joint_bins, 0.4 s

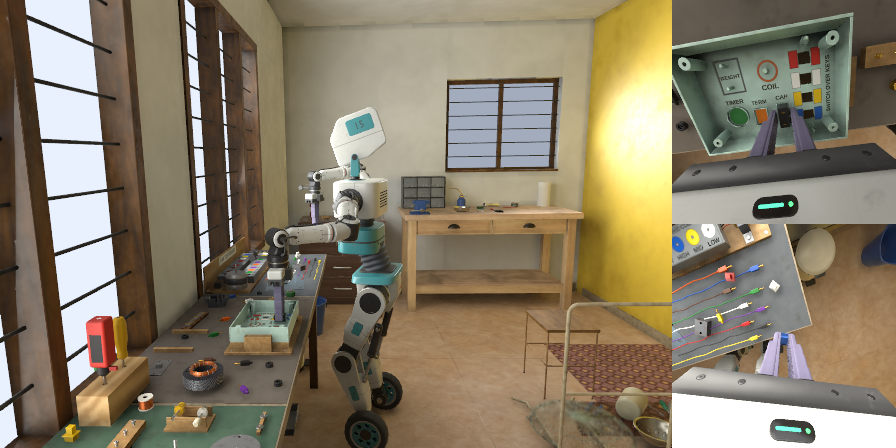R joints 130 58 -119 120 110 -85 67, 379 -260 202, 0 0 -100, -20 -98 0, 13. L joints 118 114 -107 58 75 -92 -39, 114 787 59, 0 0 -100, 27 -96 0, 25. Torso joints 367. Base. Camera -498 2054 576, 31 -94 -15, -95 -31 -2

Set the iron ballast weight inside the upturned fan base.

128 128 128 128 128 128 128 0 118 130 154 142 124 110 134 49 128 128 128 128
